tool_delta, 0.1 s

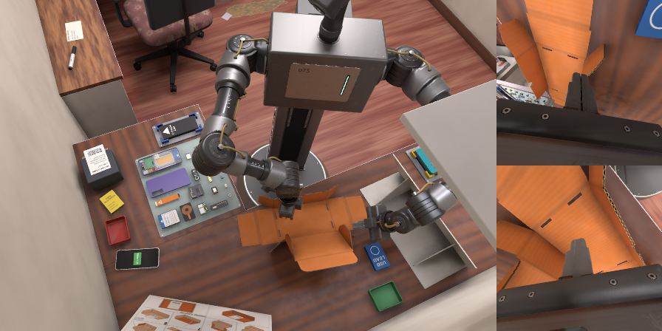R 191 1280 467, 16 98 -7, 25 3 97, 0. L 420 1248 411, -44 88 19, 6 24 -97, 0. Base. Camera 1352, 3 89 46, 100 -3 0

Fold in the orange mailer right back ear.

R525476484497495459500 L490457516482516497505 B500500500
